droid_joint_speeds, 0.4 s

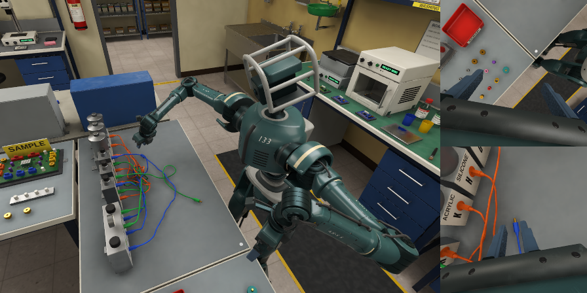R joints 101 83 -117 106 57 -80 102, 413 -535 92, 15 -47 -87, -95 -32 1, 26. L joints 82 83 -51 122 114 -103 -24, 332 316 292, 9 -24 -97, -93 -36 1, 110. Torso joints 455. Base. Camera 663 571 940, -44 -65 -62, -84 54 3

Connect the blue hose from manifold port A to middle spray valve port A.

[-0.22, -0.20, -0.19, -0.19, -0.11, 0.28, 0.33, 0.79, -0.01, 0.01, -0.01, 0.01, -0.01, 0.02, -0.01, 0.00, 0.005, 0.000, 0.000, 0.000]
